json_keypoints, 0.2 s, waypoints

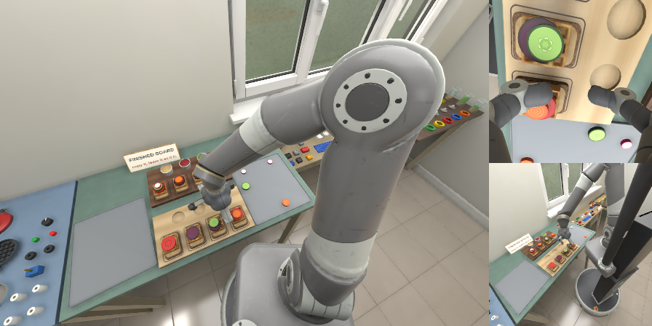R 313 268 89, 3 3 -100, 83 55 4, 37, tips 0 -31 158, 30 125 157, 0 29 160, -30 125 157. Base. Camera 15 159 778, 61 2 -79, 4 -100 0
{"arm": {"points": [310.3, 264.7, 208.8, 289.7, 252.6, 87.8, 337.2, 284.2, 90.1], "thumb": [0.0, -31.3, 157.7], "index": [30.3, 124.7, 156.7], "middle": [0.0, 29.1, 160.0], "ring": [-30.3, 125.2, 156.5]}, "base": [0.0, 0.0, 0.000]}

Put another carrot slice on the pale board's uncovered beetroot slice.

{"arm": {"points": [330.5, 220.1, 208.7, 313.2, 203.9, 87.7, 355.2, 242.6, 90.0], "thumb": [0.0, -31.6, 157.8], "index": [30.3, 125.2, 157.2], "middle": [0.0, 29.0, 160.1], "ring": [-30.3, 124.7, 156.0]}}
